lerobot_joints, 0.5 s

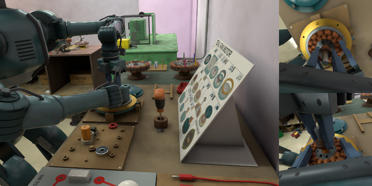R joints 68 37 -92 100 -38 36 -82, 391 48 66, -19 92 -35, 98 21 1, 78. L joints 90 27 -91 111 89 -89 -37, 386 54 85, 1 0 -100, 85 -52 0, 33. Torso joints 334. Base. Camera 616 -746 386, -15 92 -36, 99 14 -5
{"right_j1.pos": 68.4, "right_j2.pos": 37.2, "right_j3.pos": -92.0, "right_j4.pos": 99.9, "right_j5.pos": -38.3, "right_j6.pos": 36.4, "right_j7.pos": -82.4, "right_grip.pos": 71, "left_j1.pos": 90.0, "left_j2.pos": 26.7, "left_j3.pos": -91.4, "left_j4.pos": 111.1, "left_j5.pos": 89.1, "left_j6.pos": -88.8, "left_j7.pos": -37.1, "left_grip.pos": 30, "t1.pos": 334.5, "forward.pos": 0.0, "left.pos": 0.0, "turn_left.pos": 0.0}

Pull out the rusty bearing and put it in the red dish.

{"right_j1.pos": 68.4, "right_j2.pos": 36.8, "right_j3.pos": -93.8, "right_j4.pos": 99.1, "right_j5.pos": -39.8, "right_j6.pos": 36.2, "right_j7.pos": -81.8, "right_grip.pos": 71, "left_j1.pos": 90.7, "left_j2.pos": 26.6, "left_j3.pos": -90.3, "left_j4.pos": 111.4, "left_j5.pos": 90.2, "left_j6.pos": -89.8, "left_j7.pos": 21.7, "left_grip.pos": 0, "t1.pos": 336.8, "forward.pos": 0.0, "left.pos": 0.0, "turn_left.pos": 0.0}
